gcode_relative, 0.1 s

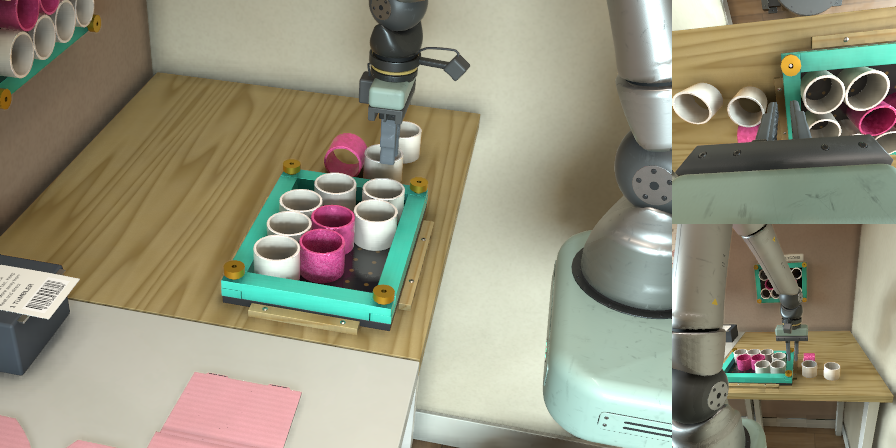R 390 -160 85, -1 1 -100, 0 100 1, 16. Camera 204 1015 747, 18 -81 -55, -97 -23 3

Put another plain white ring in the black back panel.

G91 G1 X0.3 Y-22.2 Z-0.4
